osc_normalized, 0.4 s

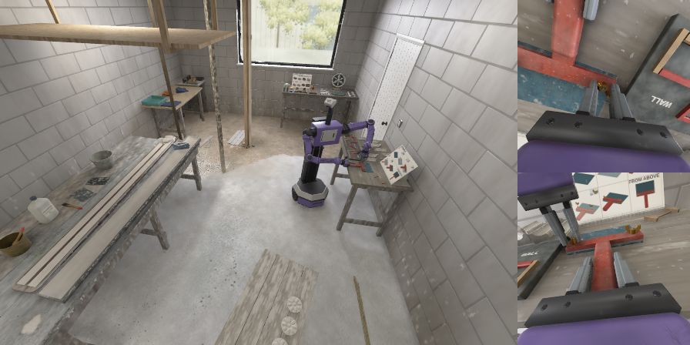R 421 229 867, 37 91 -17, 93 -38 0, 37. L 387 350 886, 0 0 -100, -98 22 0, 24. Base. Camera 2109 -1390 2324, -76 21 -61, 25 97 2

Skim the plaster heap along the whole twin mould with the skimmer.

[0.000, 0.000, 0.000, 0.000, 0.000, 0.000, 0.99, -0.001, 0.003, 0.000, -0.004, -0.007, -0.007, 1.00, 0.000, 0.000, 0.000]
